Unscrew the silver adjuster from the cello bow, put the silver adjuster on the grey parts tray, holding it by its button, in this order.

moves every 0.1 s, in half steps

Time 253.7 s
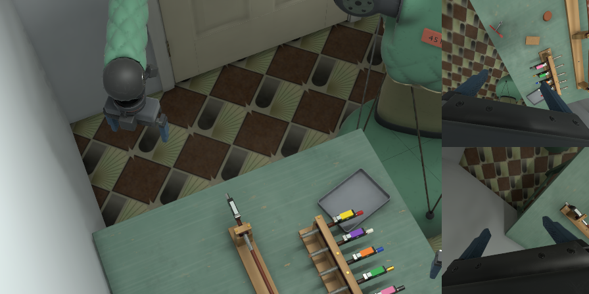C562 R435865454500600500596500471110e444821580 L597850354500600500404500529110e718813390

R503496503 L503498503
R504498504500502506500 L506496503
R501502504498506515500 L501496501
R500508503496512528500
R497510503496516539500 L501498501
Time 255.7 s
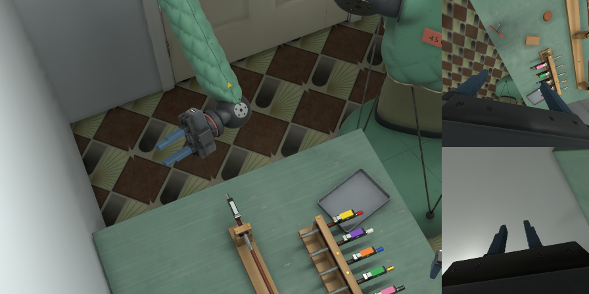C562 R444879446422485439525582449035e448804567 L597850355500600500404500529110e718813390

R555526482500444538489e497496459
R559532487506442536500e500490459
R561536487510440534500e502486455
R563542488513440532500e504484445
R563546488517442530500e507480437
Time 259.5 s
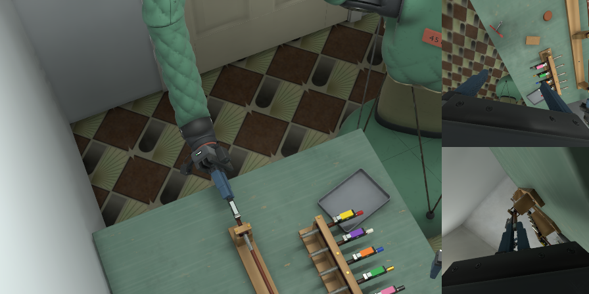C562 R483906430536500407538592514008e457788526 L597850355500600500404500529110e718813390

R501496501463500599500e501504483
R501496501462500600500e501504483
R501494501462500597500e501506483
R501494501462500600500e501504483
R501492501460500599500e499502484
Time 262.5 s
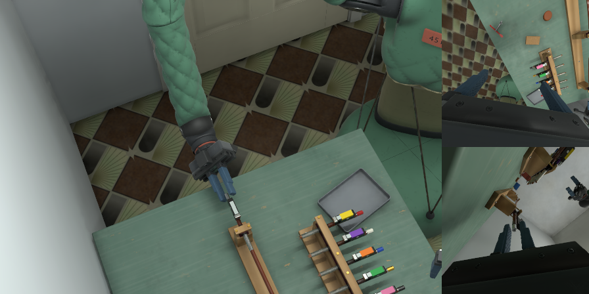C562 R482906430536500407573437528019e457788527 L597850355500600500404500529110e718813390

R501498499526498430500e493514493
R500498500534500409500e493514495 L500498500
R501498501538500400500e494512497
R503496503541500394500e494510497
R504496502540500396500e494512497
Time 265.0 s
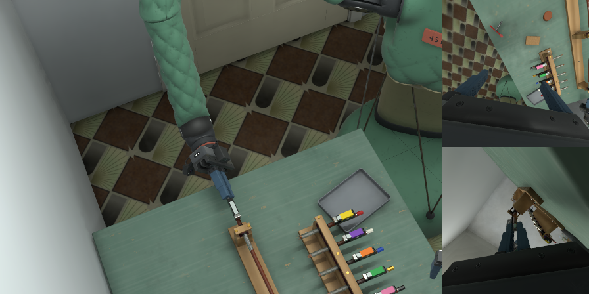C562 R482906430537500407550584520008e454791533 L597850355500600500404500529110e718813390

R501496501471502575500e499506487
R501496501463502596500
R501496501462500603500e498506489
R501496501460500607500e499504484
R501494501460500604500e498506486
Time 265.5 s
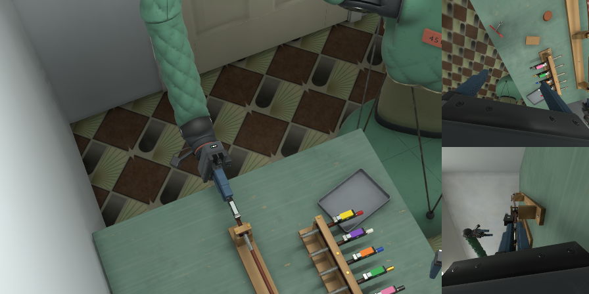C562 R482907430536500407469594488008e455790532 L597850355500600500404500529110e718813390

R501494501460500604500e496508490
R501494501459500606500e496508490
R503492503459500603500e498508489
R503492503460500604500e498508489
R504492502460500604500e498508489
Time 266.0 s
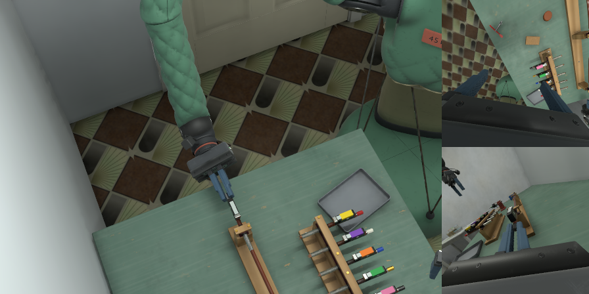C562 R482907430536501407408520465008e455789531 L597850354500600500404500529110e718813390

R504492502459498606500e496510487
R504492502459498603500e496510487
R506492503459498603500e496510487
R506492503459500606500e498508489
R506492503459500606500e498508489
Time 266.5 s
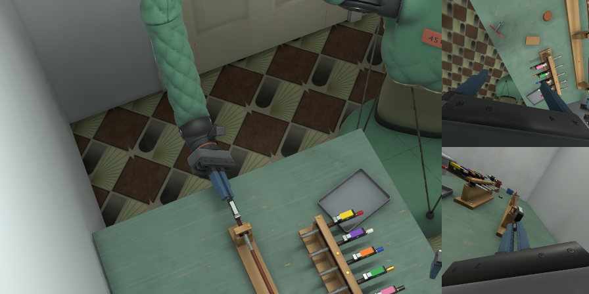C562 R482907430535501406438425476008e456789530 L597850355500600500404500529110e718813390

R507494505460498604500e498508486
R505494506459498606500e498508486
R505494506460498604500e498508486
R505494506462498603500e499508487
R505496506462498603500e498508486
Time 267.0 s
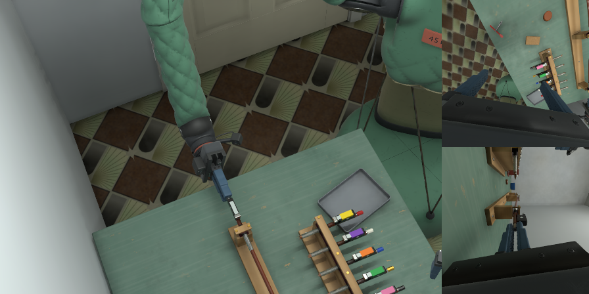C562 R482906430535500406530405511008e456788528 L597850355500600500404500529110e718813390

R505496506465498592500e498508486
R504496507471498575500e498508486
R504496507482498546500
hold
hold
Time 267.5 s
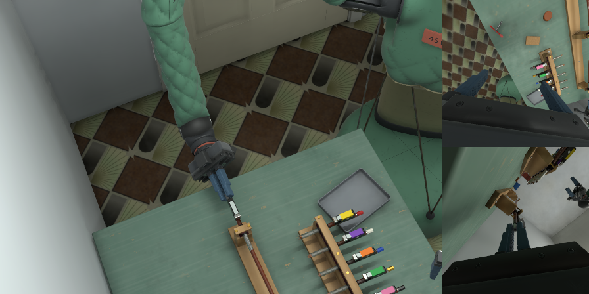C562 R482906430536500407575440529008e456788528 L597850354500600500404500529110e718813390

R505498506502500496511
R506498503505500487500
R506498503517498457500e496510490
R506498503529498425500e496510490
R503496500537500404500e496510493
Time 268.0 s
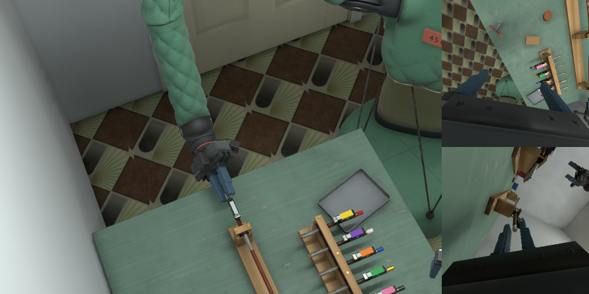C562 R482906430536500407553418520019e456788528 L597850355500600500404500529110e718813390

R501496501538500397500e494512497
R501496501538500397500e494512497
R501496501538500394500e493512495
R501496501538500397500
R501496501540500396500e494512497
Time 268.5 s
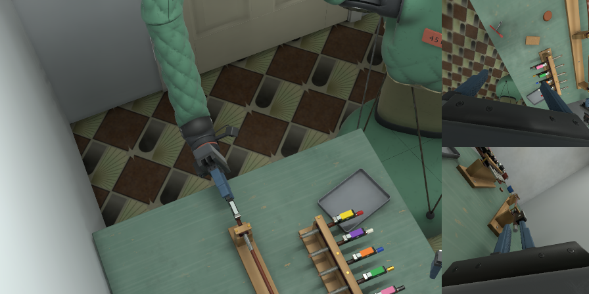C562 R482906430536500407461409485019e455789530 L597850355500600500404500529110e718813390

R503496503540500393500e496510493
R504496502538500397500e496510493
R503496500538500397500e493512495
R501496501538500397500e493512495
R503496503538500397500e493512495
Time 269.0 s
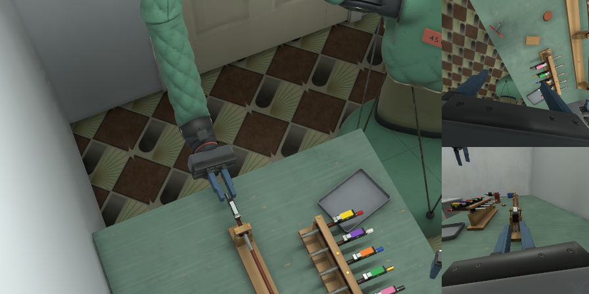C562 R482906430536500407407491464019e455789531 L597850355500600500404500529110e718813390

R503498503538500397500e495514494
R503496500540500396500e496512496
R501496501540500396500e496510496
R503496503540500396500e495510494
R503496503540500396500e495512494
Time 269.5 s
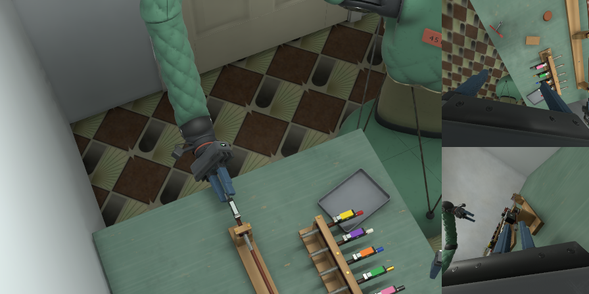C562 R482906430536500407438574476019e455790532 L597850355500600500404500529110e718813390

R501496501538500394500e495512494
R501496501540500393500e496512493
R503496500540500396500e496510493
R504496502538500400487e495510494
R503496503529500425500
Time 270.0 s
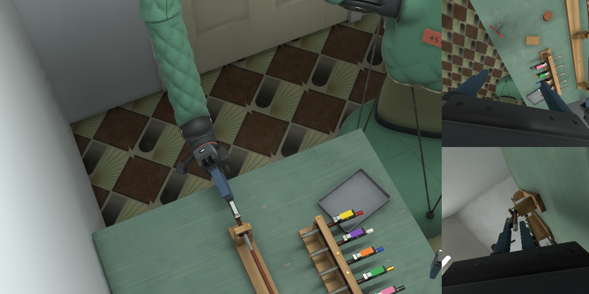C562 R482906430536500407537592514019e454790532 L597850355500600500404500529110e718813390

R501496501516500458500
R501496501498500504500e498508489
R501498501482500549500e499506484
R503496500470500582500e499506484
R503496500463500596500e498508489
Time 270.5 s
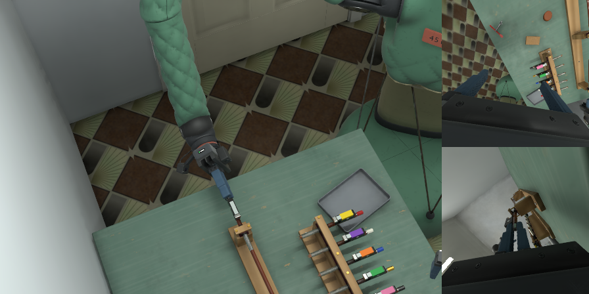C562 R482906430536500407532594512008e454790532 L597850355500600500404500529110e718813390

R501496501462500603500e498508489
R501496501460500607500e498508489
R501494501460500604500e498508489
R501494501459500606500e496508490
R503494500459500606500e496508487
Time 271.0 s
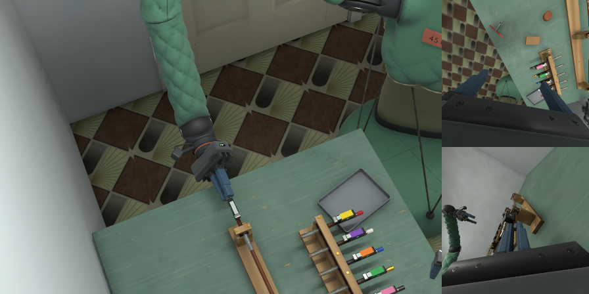C562 R482907430536500407434571475008e455790531 L597850355500600500404500529110e718813390

R503494500459500606500e496508487
R503494500459500606500e498508489
R504492502459500606500e496508490
R504492502460500604500e496508490
R504492502460498604500e498508489
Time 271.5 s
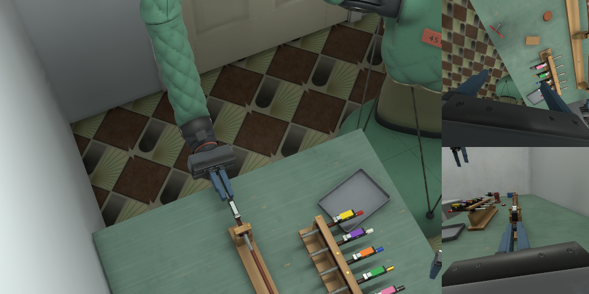C562 R482907430536501407410474466008e455789530 L597850354500600500404500529110e718812390

R504494502460498604500e498510489
R506494503460498604500e498508489
R506494503459500606500e498508486
R506494503460498604500e498508486
R506494503459498606500e498508486
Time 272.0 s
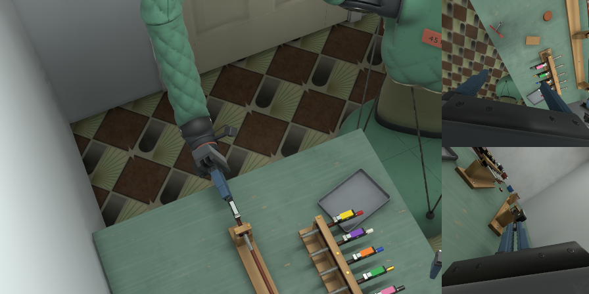C562 R482907430536500407476403490008e456789529 L597850355500600500404500529110e718813390

R505494506460498604500e498508486
R505496506462498603500e498508486
R505496506460498604500e498508486
R505496506466498591500e499510484
R505496506473500571500e498508489
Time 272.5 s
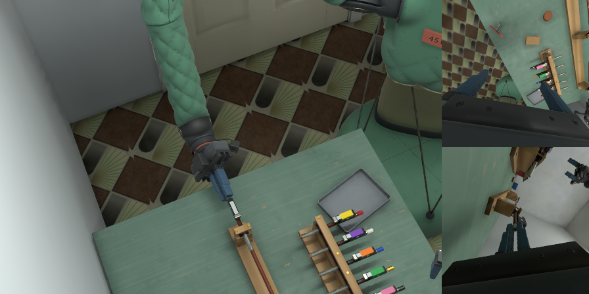C562 R482906430536500407562426524008e456788528 L597850355500600500404500529110e718813390

R504496507486500540500
R504496507495498513500
hold
hold
R504498504502500496511
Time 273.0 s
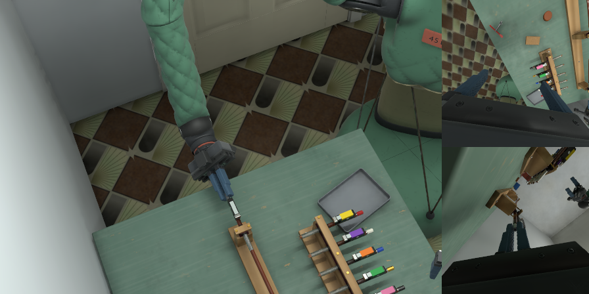C562 R482906430536500407575440529008e456788528 L597850355500600500404500529110e718813390

R506498503505500487500
R504498502516498455500e495510488
R503496500530498423500
R503498500537500404500e495510494
R501498501538500397500e495512494
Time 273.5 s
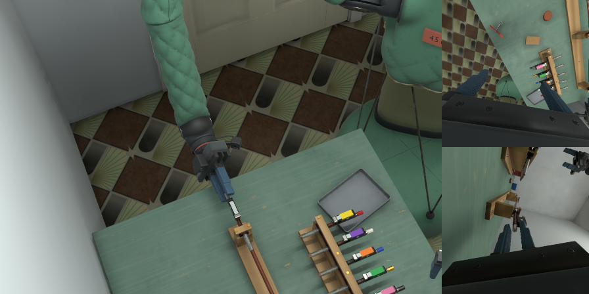C562 R482906430536500407544412517019e456789529 L597850355500600500404500529110e718813390

R501496501538500397500e495512494
R501496501540500396500e494510497
R504496502538500397500e494512497
R503496503538500397500e494512497
R501496501540500396500e494512497
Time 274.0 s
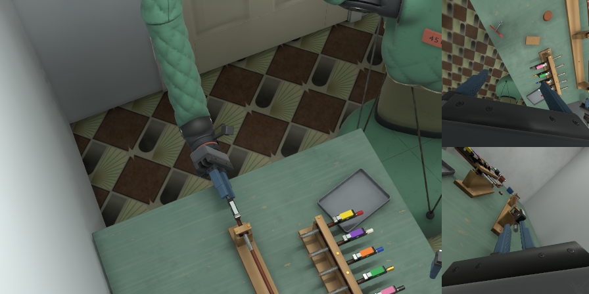C562 R482907430536500407444420478019e456789530 L597850355500600500404500529110e718813390

R501496501538500397500e493512495
R504498502538500397500e493512495
R504496502540500396500e495512494
R501496501540500396500e495510494
R501496501538500397500e495512494
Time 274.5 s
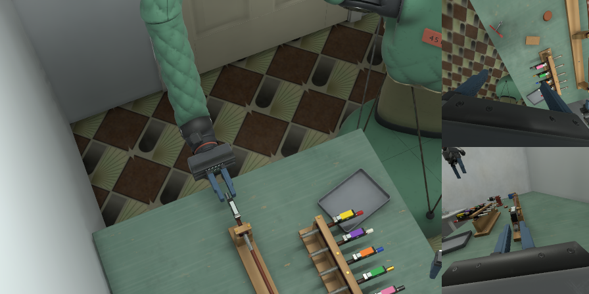C562 R482907430536500407407511464019e455790531 L597850355500600500404500529110e718813390

R503496503540500396500e496512493
R503496503540500396500e496510496
R501496501540500396500e494510497
R501496501540500396500e495512494
R503496500540500396500e495510494
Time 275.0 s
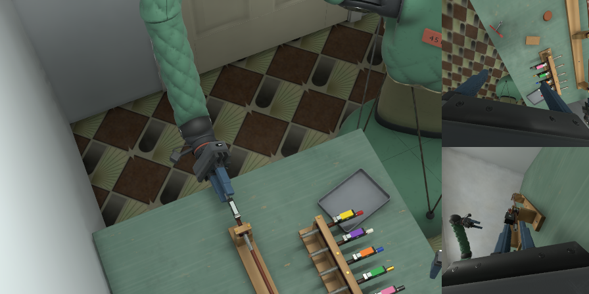C562 R482907430536500407463592485019e455790532 L597850355500600500404500529110e718813390

R504496502540500396500e495510494
R503496503540500396500e496510493
R501496501538500400487e496510493
R501496501529500425500
R501496501516500458500
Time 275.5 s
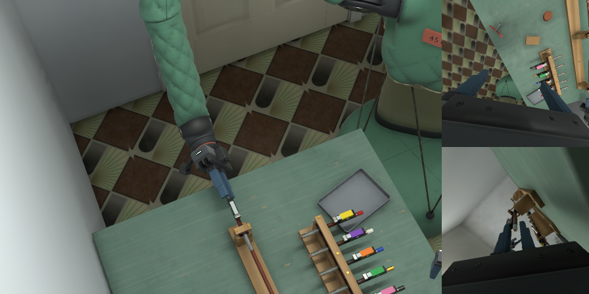C562 R482906430536500407548586518016e454791533 L597850355500600500404500529110e718813390

R501496501498500504500e498508489
R501496501482500549500e499506484
R503496500471500581500e499508484
R501496501462500597500e496506490
R501496501459500606500e496510490
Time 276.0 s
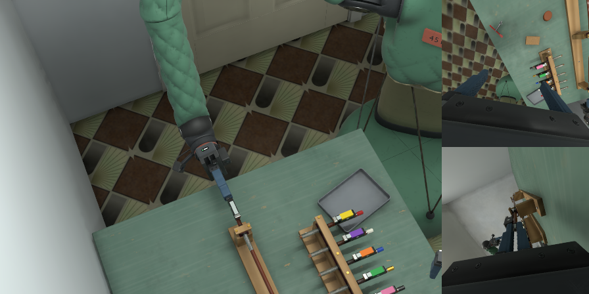C562 R482907430537500407504600502008e454790532 L597850355500600500404500529110e718813390

R501496501460500604500e498508489
R501496501460502604500e498508489
R501496501459500606500e496508490
R501494501460500604500e496508490
R503494503459500606500e498508489
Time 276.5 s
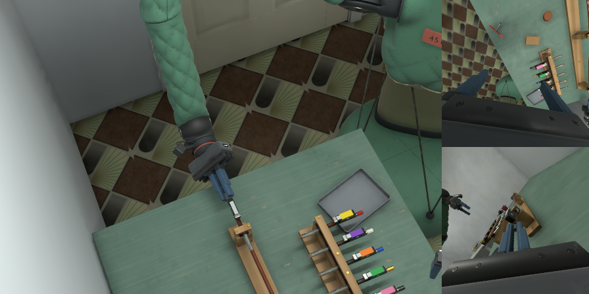C562 R482907430536500407422554470008e455790531 L597850355500600500404500529110e718813390

R504494502459500606500e498508489
R504494502460500604500e498508489
R504494502462500603500e496510487
R504494502459498606500e496510487
R504494502459498603500e496510487
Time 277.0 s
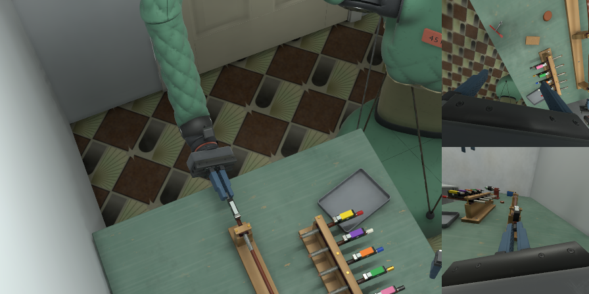C562 R482907430536501407413464467008e455789530 L597850355500600500404500529110e718813390

R504494502460500604500e498510489
R504494504459500606500e498508489
R504494504462498603500e498508486
R504496504460498604500e498508486
R504496504459498606500e496508487
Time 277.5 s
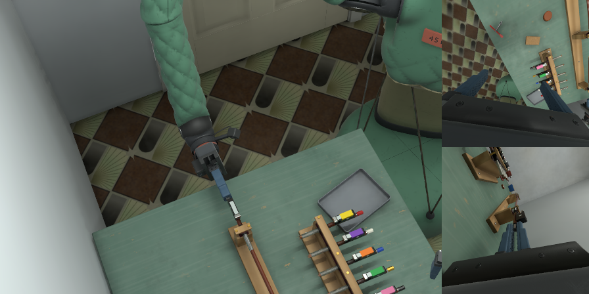C562 R482907430536500407495400498008e456789529 L597850354500600500404500529110e718813390

R504496504460500604500e498508489
R503496506462500600500e498506489
R503496506468498586500
R504496507474498573500e499506487
R504496507486500540500e499506487
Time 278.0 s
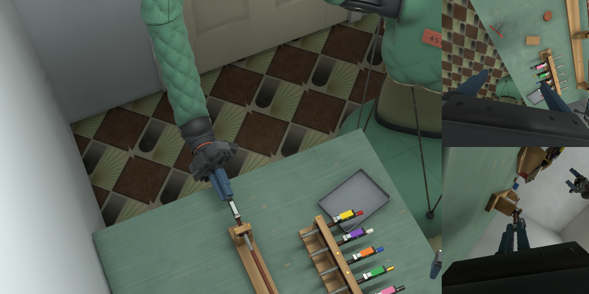C562 R482906430536500407570434527008e456788529 L597850355500600500404500529110e718813390

Re498508489
hold
R503496506500498500500
hold
R503496506500500500511
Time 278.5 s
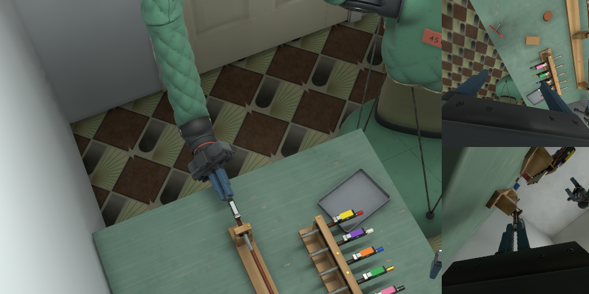C562 R482906430536500407575440529008e456788528 L597850355500600500404500529110e718813390

R504498504502500496500
R504498502506500486500
R503496497516500455500e496512490
R501496499529500425500e496510493 L503498500
R501496501535500405500e495512494
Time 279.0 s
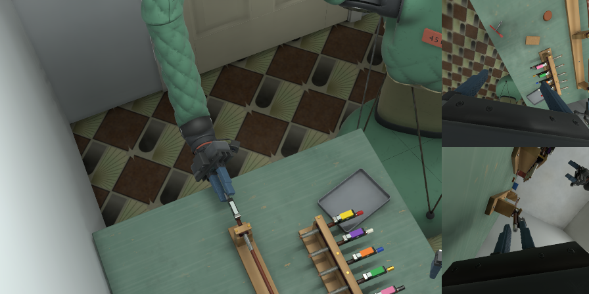C562 R482907430536500407552417520019e456789529 L597850355500600500404500529110e718813390

R501496501537500398500e493512495
R503498503538500397500e493514495
R504496502538500397500e494512497
R503496500541500394500e494510497
R501496501540500396500e494512497
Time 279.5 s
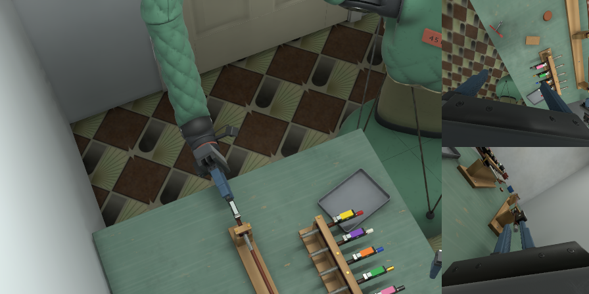C562 R482907430536500407461409485019e455789530 L597850355500600500404500529110e718813390

R501496501538500394500e495512494
R503496503538500397500e495512494
R503496503540500396500e495512494
R503496503540500396500e495512494
R501498501538500397500e495514494
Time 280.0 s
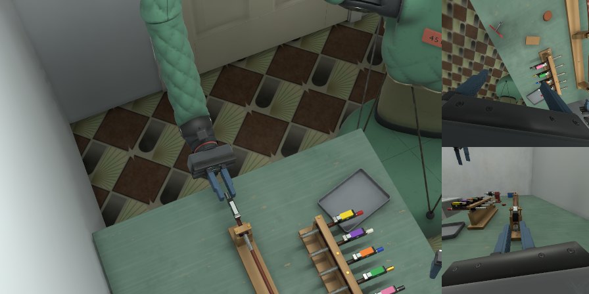C562 R482907430536500407407491464019e455789531 L597850355500600500404500529110e718813390

R503496500540500396500e495512494
R503496500540500396500e495512494
R503496503538500397500e495510494
R503496503538500397500e495512494
R501496501538500397500e495510494
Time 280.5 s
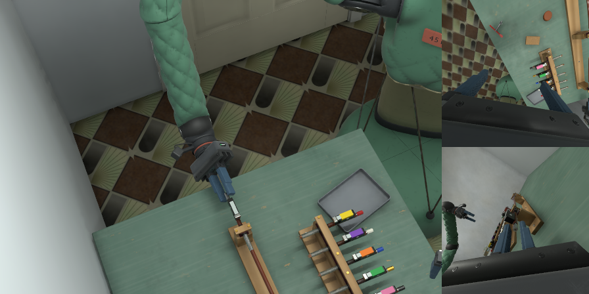C562 R482907430536500407446581479019e455790532 L597850355500600500404500529110e718813390

R501496501540500396500e495510494
R501496501540500396500e496510496
R504496502540500396500e496510493
R504496502540500401487
R501496501529500425500e496508493
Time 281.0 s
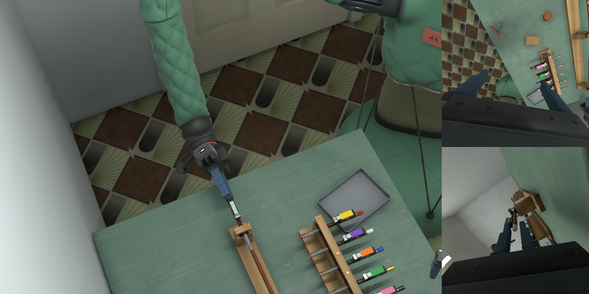C562 R482907430536500407537592515018e454790533 L597850355500600500404500529110e718813390

R501498501516500458500
R501498501498500504500
R501498501482500549500e496508490
R501498501471500581500e498506486
R501498501463500599500e498506489
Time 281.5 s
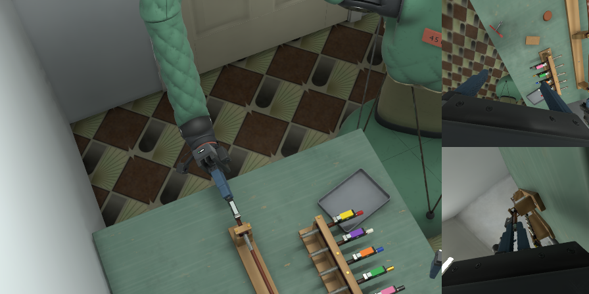C562 R482907430536500407523597509008e454790532 L597850355500600500404500529110e718813390

R501496501460500604500e498508489
R501496501460500604500e499508487
R501496501460500604500e498506489
R501496501459500606500e496508490
R501496501460500604500e498508489
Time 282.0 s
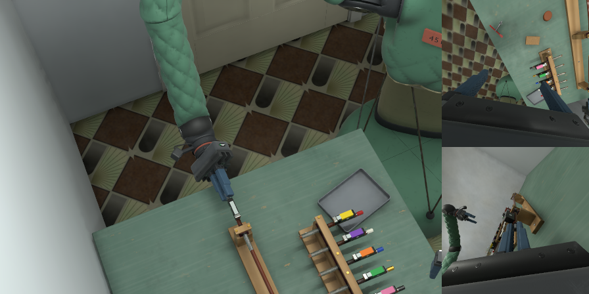C562 R482907430536500407441578477008e455790532 L597850355500600500404500529110e718813390

R501494501459500606500e498508489
R503494503459500606500e498508489
R503494503459500606500e498508489
R503494503459500606500e496508490
R503494503459500606500e496508490
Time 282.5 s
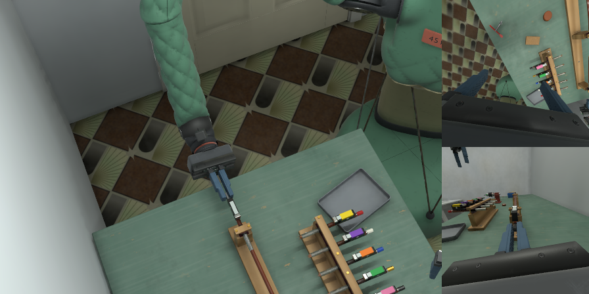C562 R482907430536500407408484464008e455790531 L597850355500600500404500529110e718813390

R503494503460500604500e496508487
R503494503459500606500e496506490
R504494504460498604500e496510490
R504494504460498604500e498508489
R504496504459500606500e496506490
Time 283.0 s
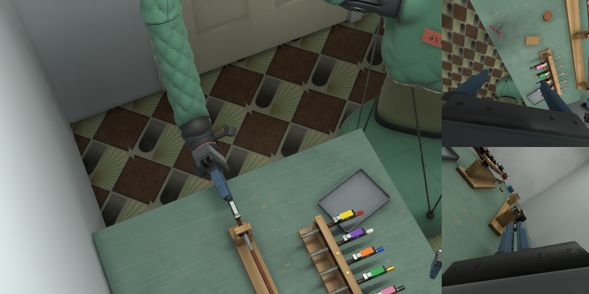C562 R482907430536500407476403491008e455789530 L597850355500600500404500529110e718813390

R504496504462500603500e498510489
R504496507460498604500e499508487
R504496507462498603500e498508486
R504498507466500591500e498508489
R504498507473500571500e496506490
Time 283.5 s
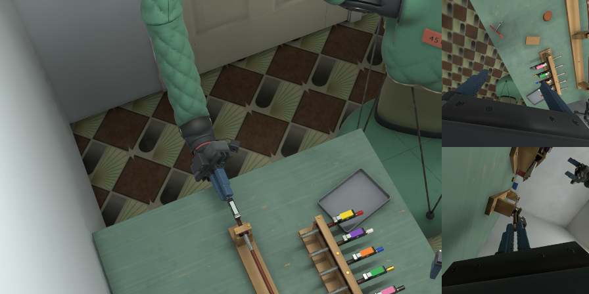C562 R482906430535500407562425524008e456789529 L597850354500600500404500529110e718813390

R504498507484498542500
hold
hold
hold
R504498504503500497511
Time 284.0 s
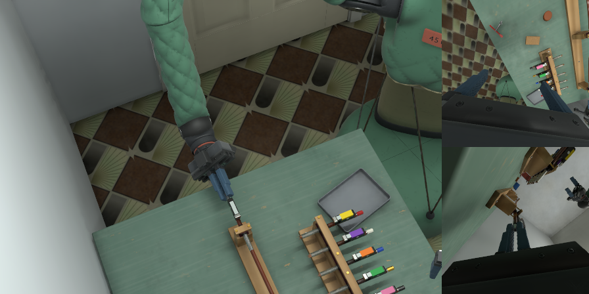C562 R482906430536500407575440529008e456789529 L597850355500600500404500529110e718813390

R503498503506500486500
R504498502517498457500e496510490
R503496503529498425500e498508489
R503496500535500405500e496510493
R503496500540500398500e494512497
